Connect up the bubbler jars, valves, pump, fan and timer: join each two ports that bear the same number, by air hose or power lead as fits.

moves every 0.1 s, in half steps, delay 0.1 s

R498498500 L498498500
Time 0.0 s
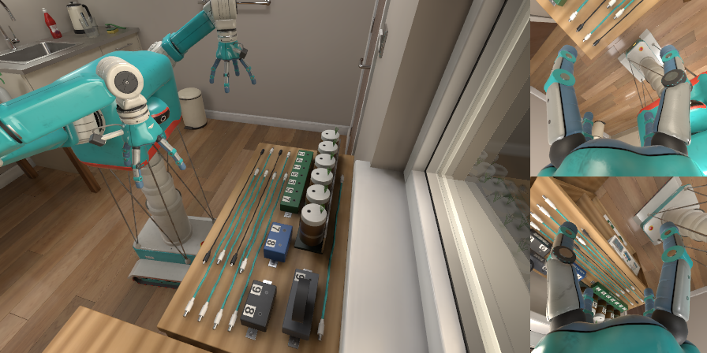C541 R429598375501600499515500599126t500427623i572500623m500572623r428500623e373558333 L472583470500600501485501401126t500573623i573500623m500427623r427500623e457543538

R498492500 L498492500
R498480502e502492498 L498480502e506496499
R498464502e505480497 L496462501e509486498
R498452502e505470497 L498450500e505476497
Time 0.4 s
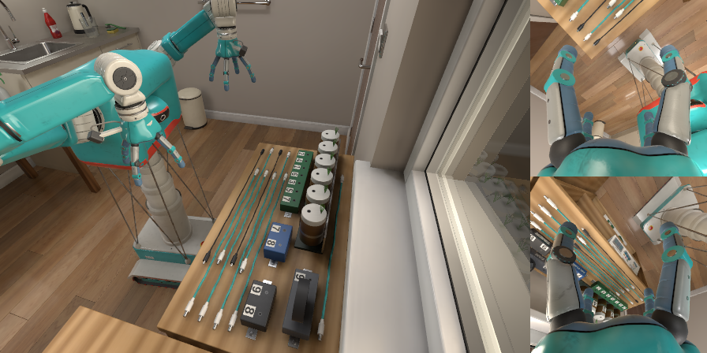C541 R429593375501600499515501599126t500427623i572500623m500572623r428500623e373556332 L472579470500600501485501401126t500573623i573500623m500427623r427500623e458541538

R498450500e505470497 L498448500e503472495
R498452500e505470497 L498452502e503470497
R500454502e505468497 L498454500e500466498
R498454502e504468499 L498456500e500466498
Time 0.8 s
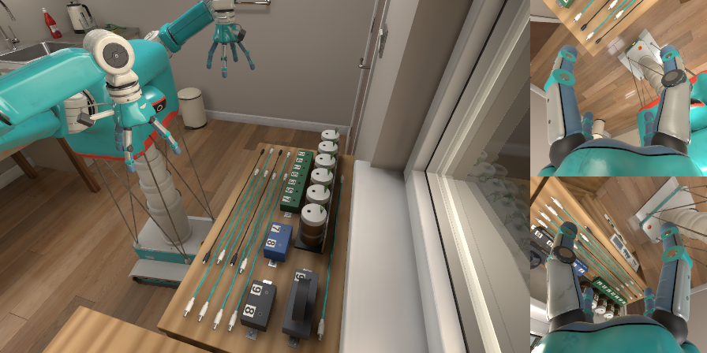C541 R429583375501600499515501599126t500427623i572500623m500572623r428500623e375549332 L472569470500600501485501401126t500573623i573500623m500427623r427500623e458534537

R498460500e502470498 L498460500e502470498
R500462500e502470498 L500462500e502470498
R500460500e505472497 L500460500e502470498
R498466500e503474497 L500466502e504474501
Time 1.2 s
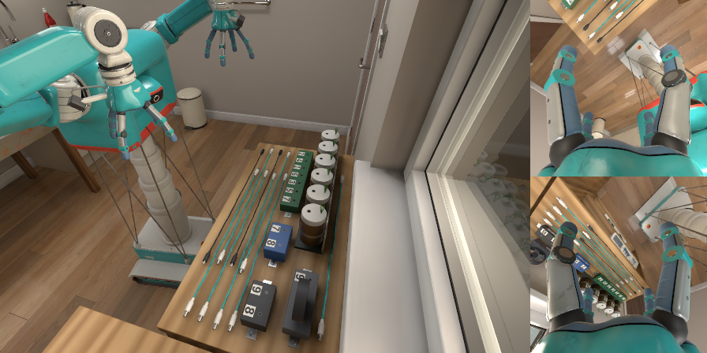C541 R429575375501600499515501599126t500427623i572500623m500572623r428500623e376542331 L472560469500600501485501401126t500573623i573500623m500427623r427500623e458528537

R498480500502500500500e501482496 L498480502e506486501
Re500494498
hold
hold
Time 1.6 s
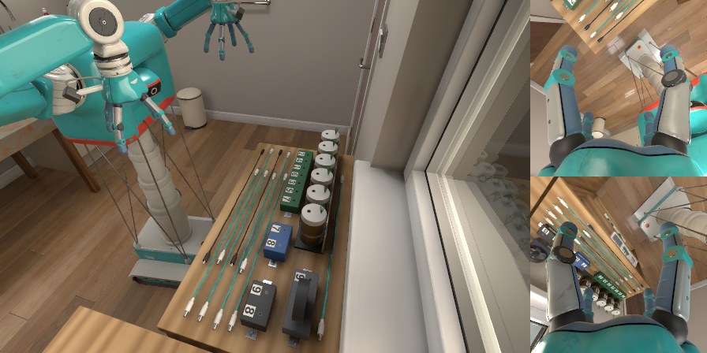C541 R429573375500600500515500599126t500427623i572500623m500572623r428500623e376540331 L472559470500600501485501401126t500573623i573500623m500427623r427500623e459526537

R498496502
hold
B498500496
B493500486
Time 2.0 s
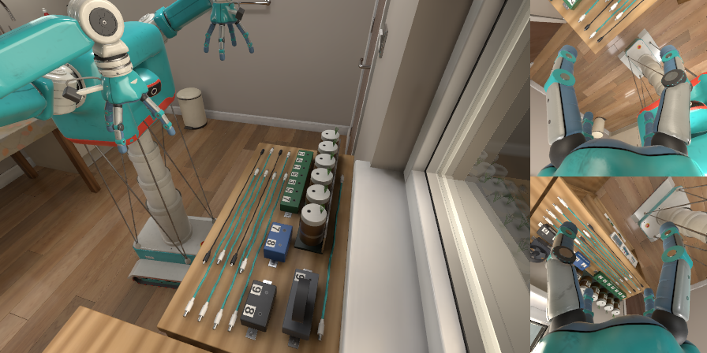C541 R429573375500600500515500599126t500427623i572500623m500572623r428500623e375540331 L472558469500600501485501401126t500573623i573500623m500427623r427500623e459526537

B485500472
R490494500 L490494498 B478500458
B473499446
R496498499 B468499433
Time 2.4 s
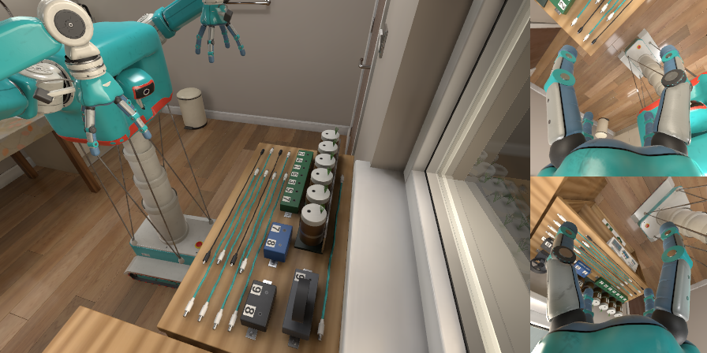C541 R410572373501600500524500597126t500427623i572500623m500572623r428500623e353540334 L462558463500600501476501403126t500573623i573500623m500427623r427500623e456526530

R500500498 B464498421
L498498500 B461498412
B460497405
R498496502498502500500 L498496500 B461495401
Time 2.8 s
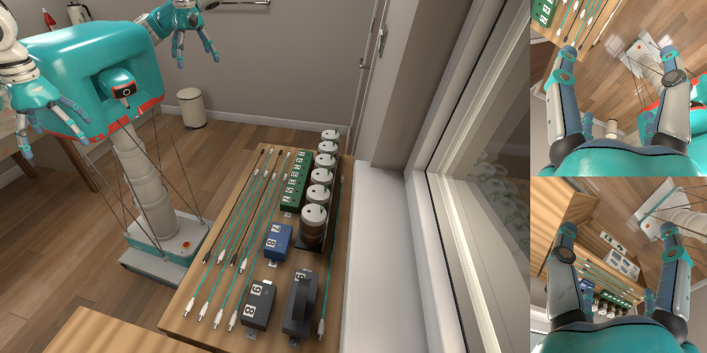C541 R376572372500600500541500591126t500427623i572500623m500572623r428500623e313540344 L443558452500600501459501409126t500573623i573500623m500427623r427500623e449526520

L500498498500502500500 B464494403
R500498500500500500500 B468493408
B473492417
R502498500 B479490429
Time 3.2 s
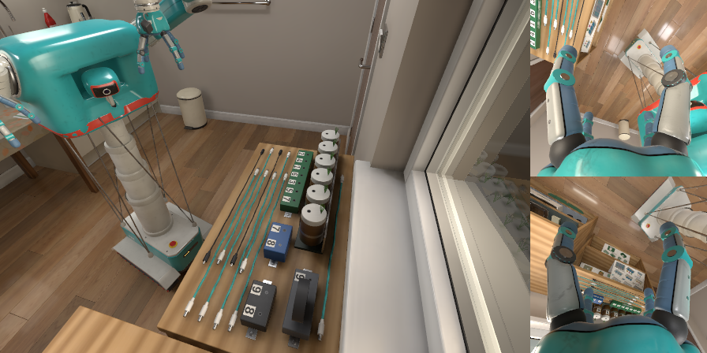C541 R343572377501600499557500582126t500427623i572500623m500572623r428500623e277540360 L424558443500600501443501418126t500573623i573500623m500427623r427500623e442526508

B486489442
B494488456
R504498499 L502498500 B505487469
L502498500500498500500 B518486474
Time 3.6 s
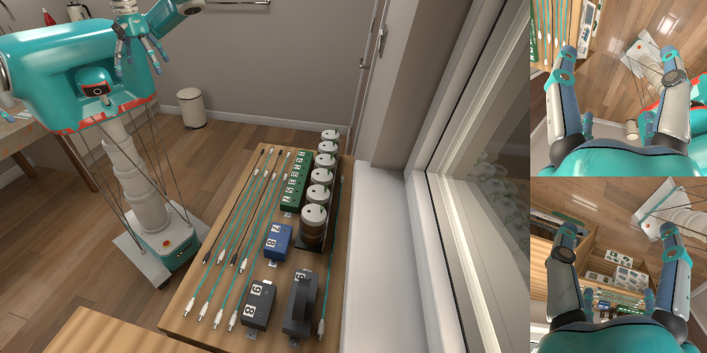C541 R327572379500600499567501575126t500427623i572500623m500572623r428500623e259540370 L414558435500600500433500426126t500573623i573500623m500427623r427500623e440526497

L503500497 B532486481
B544487483
R507500497 B554488475
B562487467
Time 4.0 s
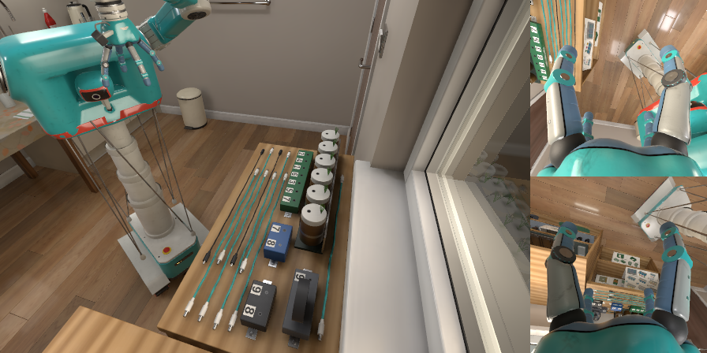C541 R325572368500600499575501566126t500427623i572500623m500572623r428500623e256540368 L419558413500600500425501433126t500573623i573500623m500427623r427500623e452526473

B566487462
B567486462
B565486465
B559485471
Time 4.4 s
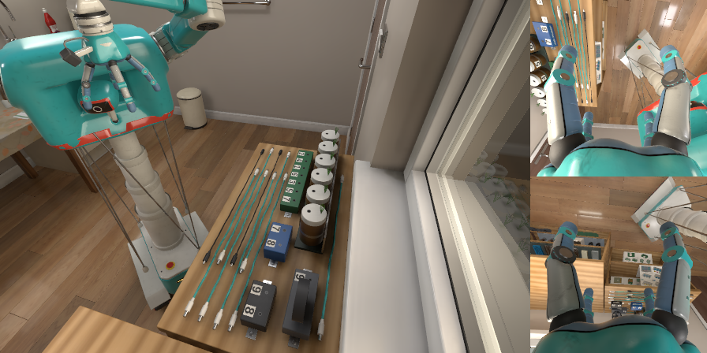C541 R323573351500600499585501552126t500427623i572500623m500572623r428500623e255540363 L423558380500600500415501447126t500573623i573500623m500427623r427500623e466526433

B551485479
B540484490
R499496506 L499494506 B527483501
L498494510 B514482513
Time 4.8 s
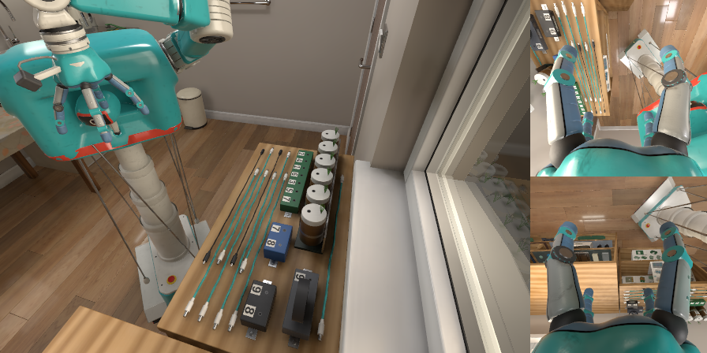C541 R322573341500600499590500543126t500427623i572500623m500572623r428500623e255540361 L424559359500600501410501456126t500573623i573500623m500427623r427500623e471526408

R496494507 B507482526
B505482529
B507483535
R500500498500498500500 B511484546
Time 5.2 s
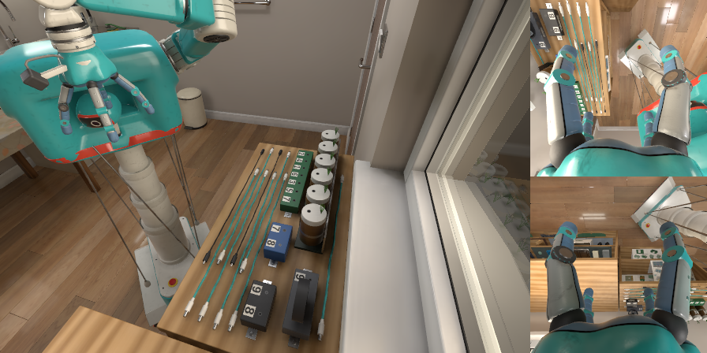C541 R327572337500600499588501547126t500427623i572500623m500572623r428500623e260540352 L428558360500600500412501452126t500573623i573500623m500427623r427500623e474526411

L500498502 B514485562
R502498500 L502498502 B516486578
B518488587
R502498500 L502498500 B520490596
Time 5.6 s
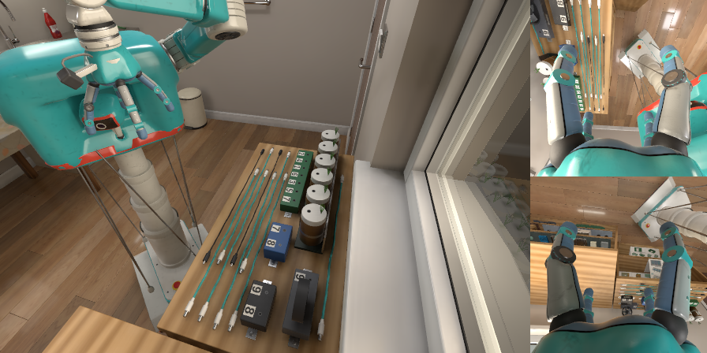C541 R345572326500600499580501559126t500427623i572500623m500572623r428500623e276540332 L442558363500600500419501441126t500573623i573500623m500427623r427500623e480526419

R502498500 B521493602
L502498502 B523496604
B525499602
B525501598
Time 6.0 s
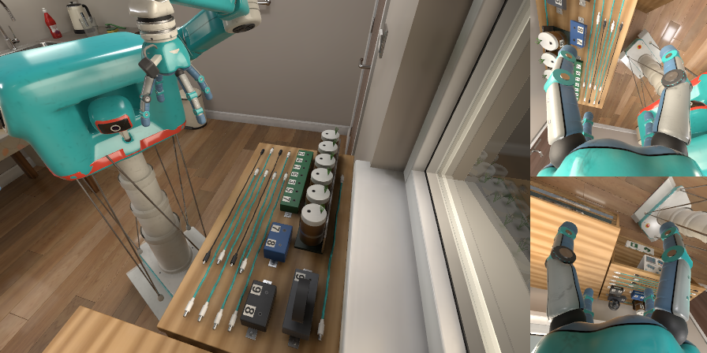C541 R378572315500600499564501577126t500427623i572500623m500572623r428500623e310541304 L463558374500600500436501423126t500573623i573500623m500427623r427500623e487526438

B525504593
L500496502 B525507582
B523509568
L500498500 B520511553
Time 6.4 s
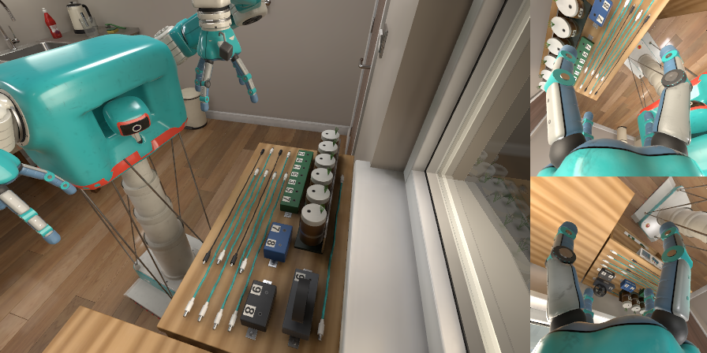C541 R417573312501600499540501591126t500427623i572500623m500572623r428500623e354541283 L483558392500600501459501409126t500573623i573500623m500427623r427500623e489526460

B517514537
R494496501 B515516522
B511517512
R496498499 L498498498 B507519502
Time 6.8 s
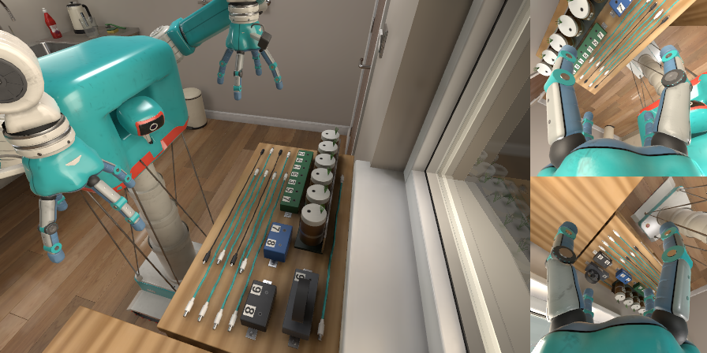C541 R438573313501600499528501596126t500427623i572500623m500572623r428500623e379540276 L493558401500600501472500404126t500573623i573500623m500427623r427500623e489526469

R494498501 B503519497
R491496502
L495496503
hold
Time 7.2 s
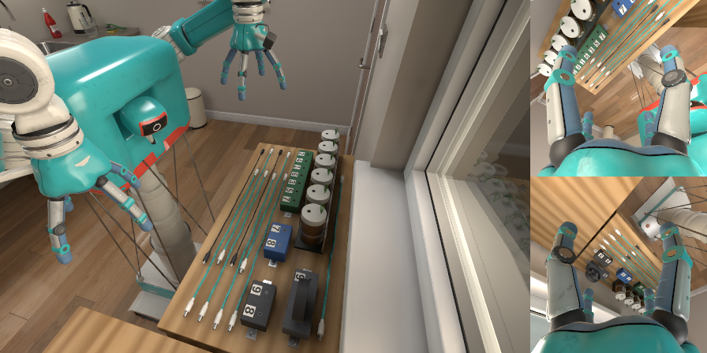C541 R437572313501600499529501596126t500427623i572500623m500572623r428500623e379540276 L493558400500600501471501404126t500573623i573500623m500427623r427500623e490526468

hold
hold
hold
B500500500
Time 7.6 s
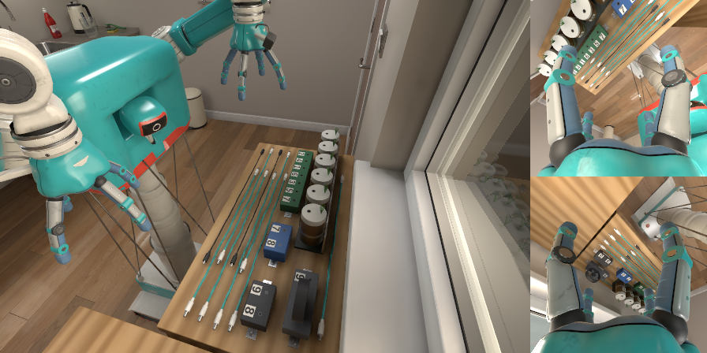C541 R437573313501600499529501596126t500427623i572500623m500572623r428500623e379540276 L493558400500600501471501404126t500573623i573500623m500427623r427500623e490526468

L496500499498500502500
L494502499494502507500
L486508497489502514500
L480512496483502523500e514522522
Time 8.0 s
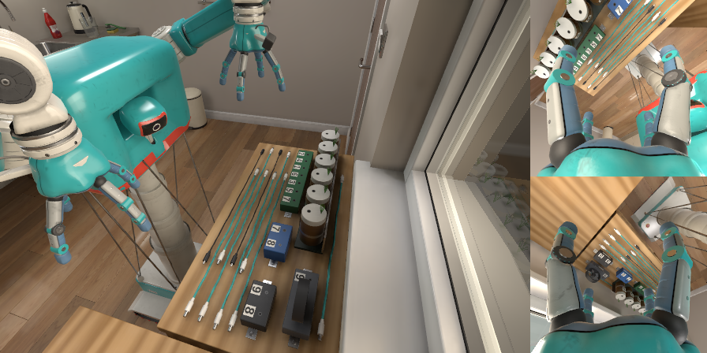C541 R437573313501600499529501596126t500427623i572500623m500572623r428500623e379540276 L492560399495600496470495405126t500573623i573500623m500427623r427500623e491528470

L475512492477504530500e516526528
L471510491473504537500e519538535
L467506491468500542500e519544541
L463498492460496548500e520550550
